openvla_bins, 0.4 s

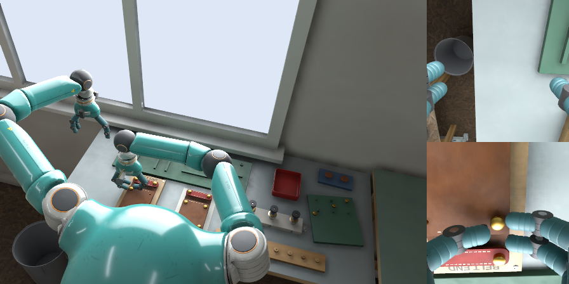R -292 162 1386, -7 70 71, -97 -21 11, 13, tips 0 -15 129, 12 15 131, -12 14 130. L -450 -39 1440, -8 69 72, 97 23 -12, 106, tips 0 62 145, 12 -61 147, -12 -61 147. Base. Camera 1158, 7 -70 -71

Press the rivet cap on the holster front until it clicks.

124 126 124 128 128 128 27 128 128 128 128 128 128 128 128 128 128 128 128 128 128 128 215 128 128 128 128 128 128 128 128 128 128 128 128
